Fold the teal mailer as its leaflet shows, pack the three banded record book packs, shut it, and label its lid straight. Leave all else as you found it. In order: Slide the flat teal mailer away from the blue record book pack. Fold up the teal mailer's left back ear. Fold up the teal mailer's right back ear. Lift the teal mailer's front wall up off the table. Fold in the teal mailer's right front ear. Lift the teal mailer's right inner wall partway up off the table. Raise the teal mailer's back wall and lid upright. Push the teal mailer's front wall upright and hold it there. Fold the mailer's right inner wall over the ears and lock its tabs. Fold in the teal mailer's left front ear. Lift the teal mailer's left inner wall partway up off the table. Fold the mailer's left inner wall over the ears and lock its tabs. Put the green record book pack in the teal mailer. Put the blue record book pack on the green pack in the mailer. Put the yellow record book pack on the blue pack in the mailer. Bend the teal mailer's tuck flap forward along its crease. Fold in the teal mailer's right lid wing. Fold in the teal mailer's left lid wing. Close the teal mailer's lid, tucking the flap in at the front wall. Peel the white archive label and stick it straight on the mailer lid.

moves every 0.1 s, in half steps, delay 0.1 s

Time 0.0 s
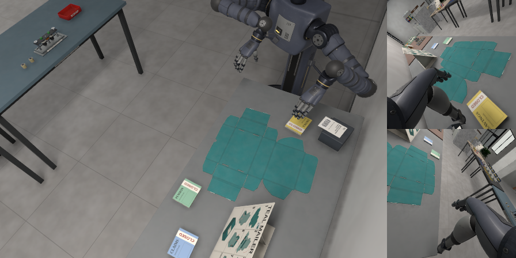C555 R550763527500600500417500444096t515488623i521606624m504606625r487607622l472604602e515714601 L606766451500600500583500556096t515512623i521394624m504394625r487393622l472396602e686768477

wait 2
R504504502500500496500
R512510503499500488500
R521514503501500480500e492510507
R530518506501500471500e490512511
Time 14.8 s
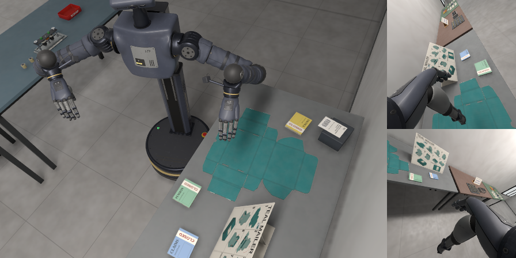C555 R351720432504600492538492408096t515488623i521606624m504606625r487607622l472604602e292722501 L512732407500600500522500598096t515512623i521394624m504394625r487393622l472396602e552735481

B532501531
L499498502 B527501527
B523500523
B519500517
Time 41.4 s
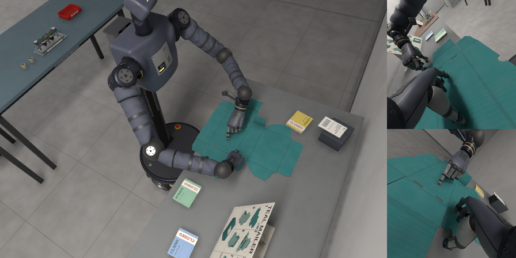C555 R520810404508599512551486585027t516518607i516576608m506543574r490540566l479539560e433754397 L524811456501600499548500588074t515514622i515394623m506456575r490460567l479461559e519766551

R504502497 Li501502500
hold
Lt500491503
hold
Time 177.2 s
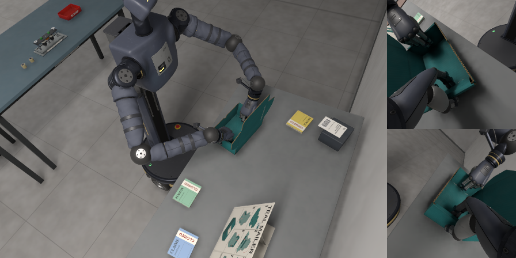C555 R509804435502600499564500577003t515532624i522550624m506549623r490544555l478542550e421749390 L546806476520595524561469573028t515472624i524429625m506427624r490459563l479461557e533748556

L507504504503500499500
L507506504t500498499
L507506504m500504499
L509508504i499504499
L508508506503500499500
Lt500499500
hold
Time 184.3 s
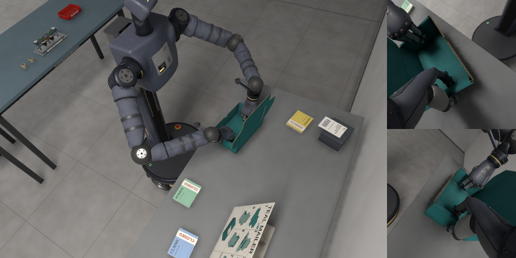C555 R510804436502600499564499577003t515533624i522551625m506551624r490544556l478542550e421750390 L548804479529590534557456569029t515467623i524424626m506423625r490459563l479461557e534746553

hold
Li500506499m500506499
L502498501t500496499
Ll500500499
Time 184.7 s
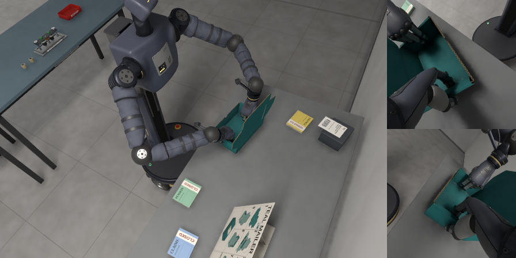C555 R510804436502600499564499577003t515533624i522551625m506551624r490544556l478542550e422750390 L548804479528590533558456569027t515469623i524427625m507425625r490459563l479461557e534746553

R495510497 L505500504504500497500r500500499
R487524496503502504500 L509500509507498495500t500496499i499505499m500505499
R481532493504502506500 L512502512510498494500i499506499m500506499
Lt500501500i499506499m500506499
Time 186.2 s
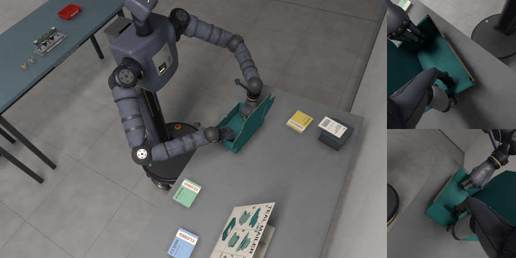C555 R511804436503600499564499577003t515533624i522552625m506551624r490544556l478542550e422750390 L548804479530588536557453568026t515468623i523427625m507426625r490459563l479461557e534746553

hold
R496506498 L504500502
R488520497502502505500 L508502506503500499500
R481530493503502508500 L510504512505500498500
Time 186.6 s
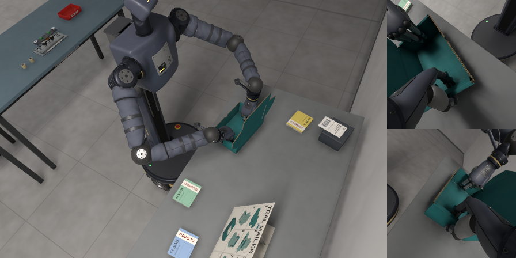C555 R510804436503600500564498577003t515533624i522552625m506551624r490544556l478542550e421750390 L548804479530588536557453568026t515468623i524427626m507425625r490459563l479461557e534746552

R481534493 L510504512t500499500
R481534493
Lt500501500
hold
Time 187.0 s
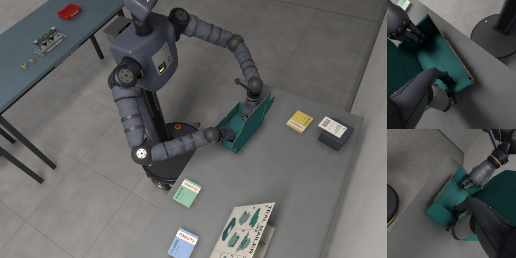C555 R510804436503600500564499577003t515533624i522552625m506551624r490544556l478542550e421750390 L549804479531588536557452567027t516466623i524425626m507424625r490459563l479461557e534745552

hold
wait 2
R501502498500500500500 L501502498500500500500
hold
hold
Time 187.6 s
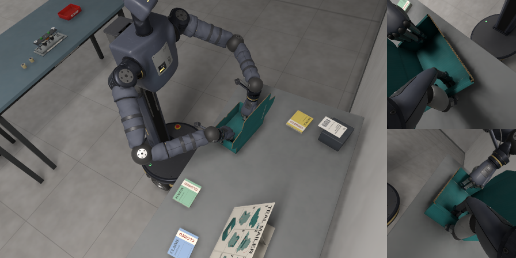C555 R511804436502600499563500577003t515533624i522552625m506551624r490544556l478542550e422750390 L548804479531588536557453567026t515468623i524427626m507426625r490459563l479461557e534746552

Lt500497499i500505499
hold
R495508497 L504500502t500498500
R485522495502502505500 L507502508503498499500t500499500i499504499
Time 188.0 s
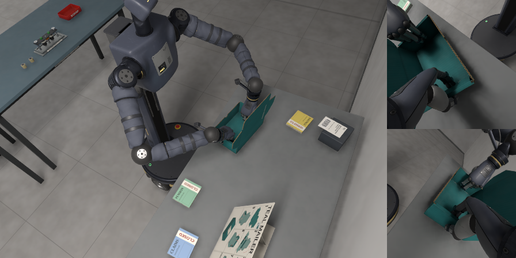C555 R511804436503600499564499577003t515533624i522552625m506551624r490544556l478542550e422750390 L548804479531588536557453567025t515467623i524428626m507427625r490459563l479461557e534746552

R479532492503502508500 L508504511504498497500
R479532492 Lm499505499
L509506509
hold
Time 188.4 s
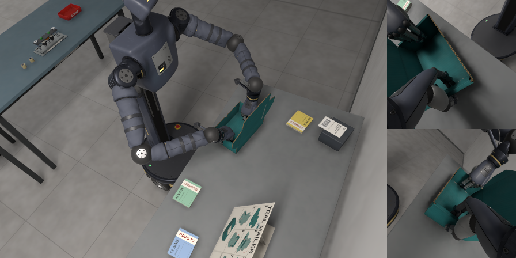C555 R510804436502600500564499577003t515534624i522552625m506551624r490544556l478542550e421750390 L549804479531588536556452568026t516466623i524426626m506425625r490459563l479461557e534745552

Li500506499
hold
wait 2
R501502498500500500500 L501500498500500500500
hold
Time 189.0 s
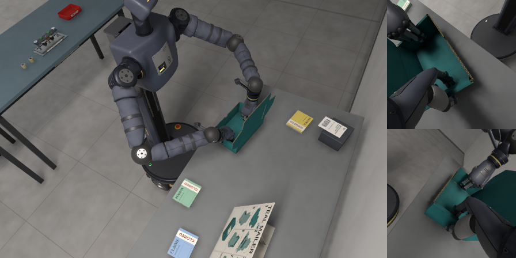C555 R510804436502600499564499577003t515534624i522552625m506551624r490544556l478542550e421750390 L549804479531588536556453568026t516466623i524426626m506425625r490459563l479461557e534746552

hold
Lt500498500
hold
R493510496501502503500 L504502502r500500499l500500499
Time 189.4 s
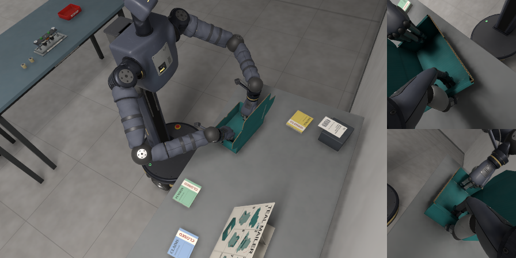C555 R511804436503600499564499577003t515534624i522552625m506551624r490544556l478542550e422750390 L548804479531588536557453568024t515467623i524428625m506427625r490459563l479461557e534746553

R483524494502502505500 L507506508504498497500
R479532492501502507500 L508506511t500497499i499505499m500505499
R479532492 Lt500501500i499505500m500505500
Lt500501500
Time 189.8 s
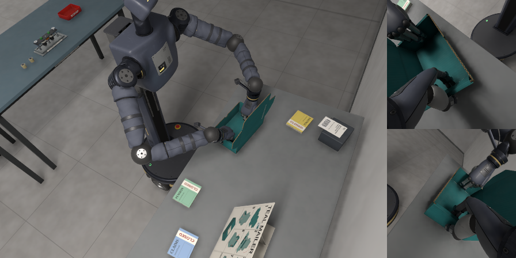C555 R510804436502600499564499577003t515534624i522552625m506551624r490544556l478542550e421750390 L549804480531588536556452568023t515465623i524427625m506426625r490459562l479461556e534746553

Li500505499r500501500
R479532492504502506500 Lm500506499l500500501
hold
hold
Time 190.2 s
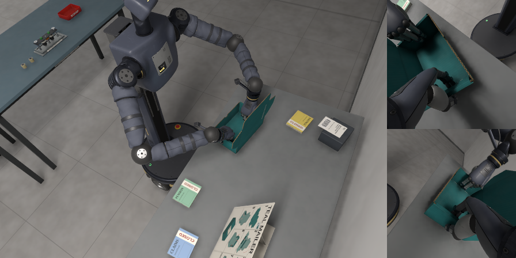C555 R510804436502600500564499577003t515534624i522552625m506551624r490544556l478542550e422750390 L549804480531588536556452568025t515466623i524427625m506425625r490459562l479461557e534746553

hold
Lr500500501
R501502498500500500500 L501500498500500500500
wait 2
Lt500498499
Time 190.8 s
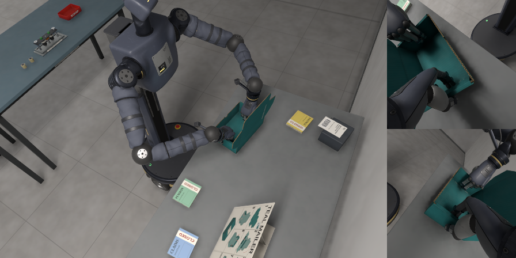C555 R511804436502600499563499577003t515534624i522552625m506551624r490544556l478542550e422750390 L549804479531588536556453568024t515467623i524429625m506427625r490459563l478461557e534746553

hold
Lt500498500r500500499l500500499
R491512496501502503500 L504502502503500499500
R481528493502502505500 L508504506504498500500
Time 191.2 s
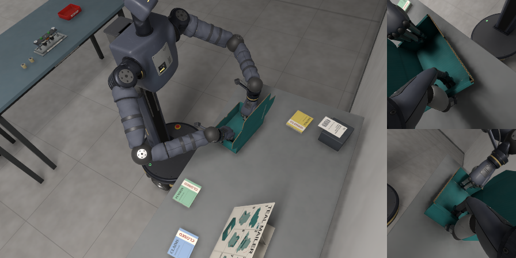C555 R511804436503600499564499577003t515534624i522552625m506551624r490544556l478542550e421750390 L549804479531588536556453568023t515466623i524429625m506427625r490459563l478461557e534746553

R479532492 L509506509
R479532492503502508500 Lt500501500l501500500
Lt500501500r500500501
hold
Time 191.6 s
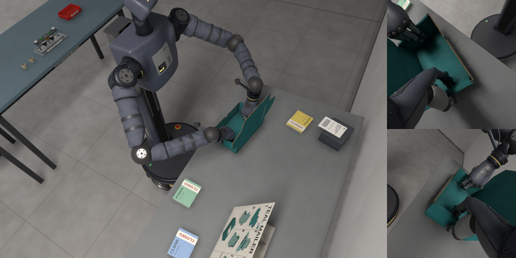C555 R510804436502600500564499577003t515534624i522552625m506551624r490544556l478542550e421750390 L549804479530588536556453568024t515466623i524428625m506426625r490459562l479461556e534746552

hold
L507504504502500501500
L504504500498500504500
L500504496495498506500t500502500m500504499l500500501
L499502493492498507500t500505501i500499500m500499500r500501504l500500503
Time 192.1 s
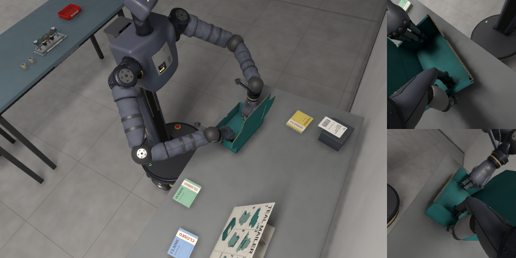C555 R510804436502600499564499577003t515534624i522552625m506551624r490544556l478542550e421750390 L549804479530589535557454568024t515466623i524428625m506427625r490459562l479461556e534746552

L499502493t500501501
L499504493t500500501
R486532493
L500504496t500498500
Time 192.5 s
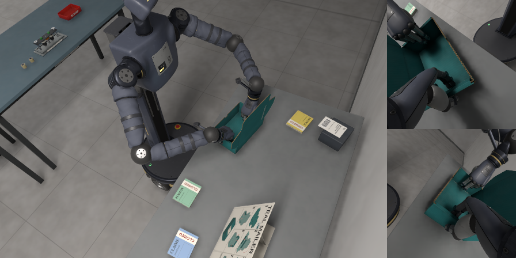C555 R510804436502600499564499577003t515534624i522552625m506551624r490544555l478542550e421750390 L548804478527591532558458570027t515469624i524428625m506426625r490459565l479461559e534747553

Lt501492498i499505500m500505499r499500500
R486532493502500505500 Lt502477491i498512497m500512496r500500497l500500498
L502504496t504465483i498519495m499518494r500500497
L502504496503500499500t504467483i498516495r500500497l501500497
